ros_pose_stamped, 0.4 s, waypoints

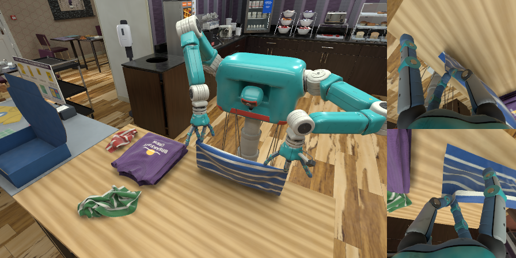R 449 -121 1035, 15 11 -98, 38 91 16, 0, tips 0 -7 125, 75 0 122, 0 5 127, -75 0 122. L 437 252 1013, 0 0 -100, 100 8 0, 0, tips 0 2 123, 85 0 118, 0 -11 123, -76 0 122. Base. Camera 1112 249 1590, -71 -44 -55, -51 86 -2
right_pose: {position: {x: 0.4491, y: -0.1206, z: 1.0353}, orientation: {x: 0.199, y: 0.976, z: 0.069, w: 0.060}}
right_gripper: {position: 0.0000}
right_thumb: {thumb_x: 0.0000, thumb_y: -0.0074, thumb_z: 0.1252}
right_index: {index_x: 0.0751, index_y: 0.0000, index_z: 0.1222}
right_middle: {middle_x: 0.0000, middle_y: 0.0048, middle_z: 0.1273}
right_ring: {ring_x: -0.0754, ring_y: 0.0000, ring_z: 0.1220}
left_pose: {position: {x: 0.4368, y: 0.2521, z: 1.0127}, orientation: {x: -0.680, y: -0.733, z: 0.001, w: 0.001}}
left_gripper: {position: 0.0000}
left_thumb: {thumb_x: 0.0000, thumb_y: 0.0022, thumb_z: 0.1225}
left_index: {index_x: 0.0845, index_y: 0.0000, index_z: 0.1179}
left_middle: {middle_x: 0.0000, middle_y: -0.0108, middle_z: 0.1228}
left_ring: {ring_x: -0.0756, ring_y: 0.0000, ring_z: 0.1215}
base: {forward: 0.0000, left: 0.0000, turn_left: 0.000}

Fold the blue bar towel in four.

right_pose: {position: {x: 0.4856, y: -0.1193, z: 1.0069}, orientation: {x: 0.199, y: 0.976, z: 0.070, w: 0.062}}
right_thumb: {thumb_x: 0.0000, thumb_y: 0.0205, thumb_z: 0.1041}
right_index: {index_x: 0.0758, index_y: 0.0000, index_z: 0.1217}
right_middle: {middle_x: 0.0000, middle_y: -0.0389, middle_z: 0.0914}
right_ring: {ring_x: -0.0758, ring_y: 0.0000, ring_z: 0.1219}
left_pose: {position: {x: 0.4729, y: 0.2524, z: 0.9847}, orientation: {x: -0.680, y: -0.733, z: 0.000, w: -0.001}}
left_thumb: {thumb_x: 0.0000, thumb_y: -0.0201, thumb_z: 0.1045}
left_index: {index_x: 0.0848, index_y: 0.0000, index_z: 0.1179}
left_middle: {middle_x: 0.0000, middle_y: 0.0223, middle_z: 0.0965}
left_ring: {ring_x: -0.0757, ring_y: 0.0000, ring_z: 0.1215}
base: {forward: 0.0001, left: 0.0000, turn_left: -0.001}
